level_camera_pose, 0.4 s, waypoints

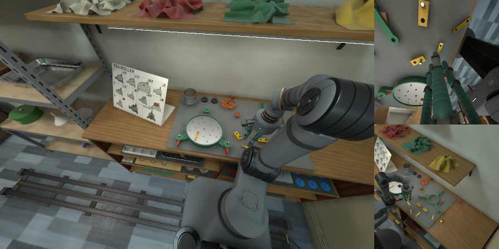R 333 590 325, -1 100 1, 69 1 -73, 31. Base. Camera 675, 0 81 59, 100 0 0
R583647331499600501569501427031 B500500500

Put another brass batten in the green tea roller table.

R587654330500600500563500422031
